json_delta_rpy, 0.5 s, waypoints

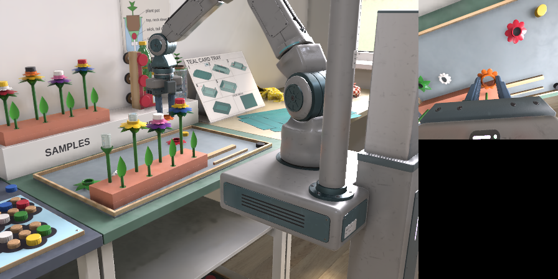R 584 9 931, -1 0 -100, -17 -99 0, 33. Base. Camera -442 908 1267, 65 -70 -30, -74 -68 -1

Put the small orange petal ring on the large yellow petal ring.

{"arm": {"position": {"x": -71.1, "y": 155.3, "z": 82.2}, "rotation": {"roll": -0.2, "pitch": -0.1, "yaw": 10.6}, "grip": 0.28}, "base": {"forward": -0.2, "left": 0.0, "turn_left": 0.0}}
